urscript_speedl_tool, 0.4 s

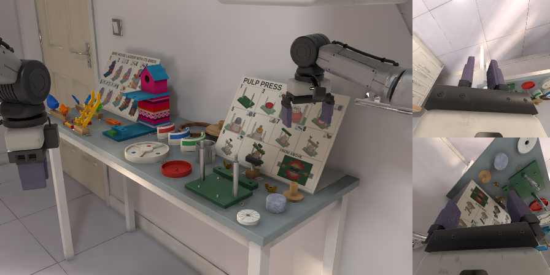R 254 301 957, 4 100 2, -98 4 -18, 94. L -303 310 637, 0 100 0, -26 0 96, 28. Base. Camera 549, 0 34 94, 100 0 0

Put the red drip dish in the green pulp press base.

speedl(in_tool([0.000, 0.000, 0.000, 0.00, 0.00, 0.00]), a=5) # right
rq_move(0) # right
speedl(in_tool([0.000, 0.000, 0.000, 0.00, 0.00, 0.00]), a=5) # left
rq_move(180) # left
set_base([0.002, 0.000, -0.023])
